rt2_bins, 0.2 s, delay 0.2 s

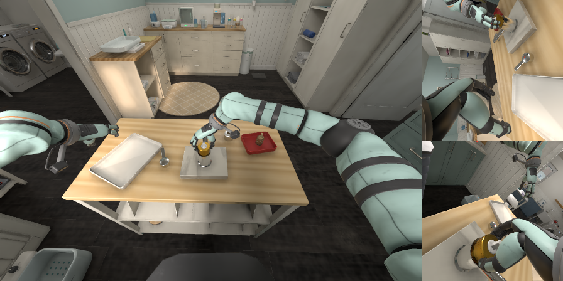R 510 21 929, 0 -1 -100, -7 100 -1, 42, tips 11 12 104, 19 67 105, 4 67 105. L 491 360 1003, 43 38 -82, -66 75 1, 59, tips 13 -4 104, 18 -75 106, 3 -75 105. Camera 153 0 1353, 68 -1 -73, -1 -100 0

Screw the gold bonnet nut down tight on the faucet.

0 128 128 128 128 129 50 171 129 128 129 128 128 128 128 128 128 129 128 128 128 128 128 67 128 128 128 128 128 128 128 128 128
